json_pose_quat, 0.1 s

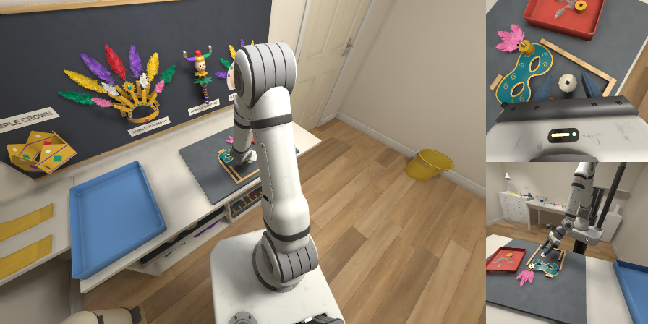R 552 -38 61, 53 -33 -78, -53 -85 0, 58. Camera -2 132 708, 62 -15 -77, -24 -97 0
{"arm": {"position": [0.552, -0.038, 0.061], "rotation": [0.091, 0.907, -0.262, 0.317], "gripper": 0.058}}

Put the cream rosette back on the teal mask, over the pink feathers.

{"arm": {"position": [0.552, -0.038, 0.047]}}
